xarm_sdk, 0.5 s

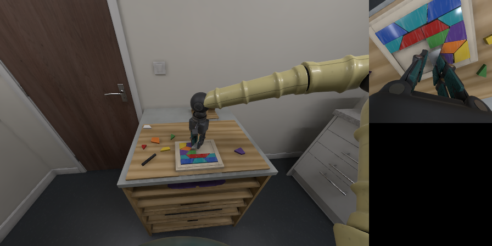R 611 -62 72, 1 0 -100, 57 82 0, 23. Base. Camera 138 0 531, 82 1 -58, 1 -100 0
arm.set_servo_cartesian([610.9, -62.4, 71.5, 179.8, 0.3, 145.2])
arm.set_gripper_position(175)
base.move(0.0, 0.0, 0.0)

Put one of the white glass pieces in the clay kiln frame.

arm.set_servo_cartesian([610.2, -61.4, 67.0, 179.8, 0.3, 145.1])
arm.set_gripper_position(102)
base.move(-0.1, 0.0, 0.0)
